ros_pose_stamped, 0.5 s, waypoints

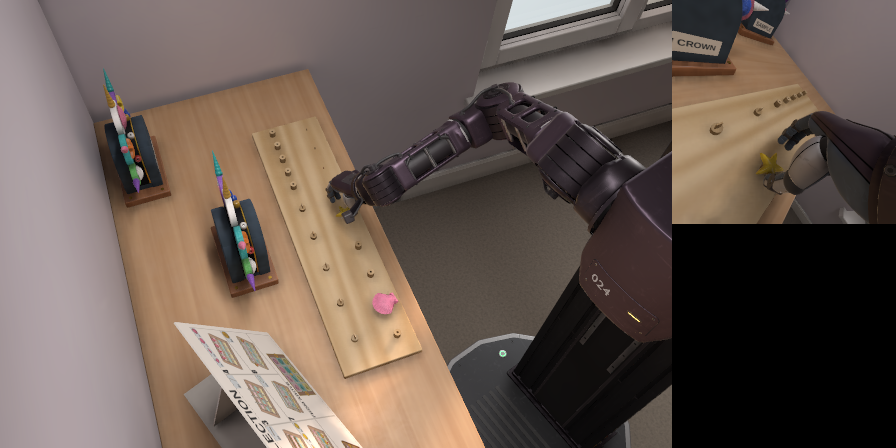R 222 -528 47, 0 -3 -100, 5 -100 3, 42, tips 13 12 105, 20 67 105, 5 67 105, -8 34 55, -18 33 51. Base. Camera 693 114 1215, -31 -44 -84, -82 57 0
pose: {position: {x: 0.2224, y: -0.5280, z: 0.0474}, orientation: {x: 1.000, y: 0.026, z: -0.002, w: 0.013}}
gripper: {position: 0.0418}
thumb: {thumb_x: 0.0126, thumb_y: 0.0123, thumb_z: 0.1046}
index: {index_x: 0.0198, index_y: 0.0667, index_z: 0.1054}
middle: {middle_x: 0.0051, middle_y: 0.0666, middle_z: 0.1054}
ring: {ring_x: -0.0082, ring_y: 0.0336, ring_z: 0.0553}
little: {little_x: -0.0180, little_y: 0.0327, little_z: 0.0505}
base: {forward: 0.0000, left: 0.0000, turn_left: 0.000}

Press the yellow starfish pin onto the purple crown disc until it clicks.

pose: {position: {x: 0.2223, y: -0.5282, z: 0.0382}, orientation: {x: 1.000, y: 0.026, z: -0.001, w: 0.013}}
gripper: {position: 0.0420}
thumb: {thumb_x: 0.0127, thumb_y: 0.0120, thumb_z: 0.1046}
index: {index_x: 0.0198, index_y: 0.0661, index_z: 0.1054}
middle: {middle_x: 0.0051, middle_y: 0.0664, middle_z: 0.1054}
ring: {ring_x: -0.0081, ring_y: 0.0336, ring_z: 0.0556}
little: {little_x: -0.0179, little_y: 0.0327, little_z: 0.0507}
base: {forward: 0.0000, left: -0.0001, turn_left: 0.000}
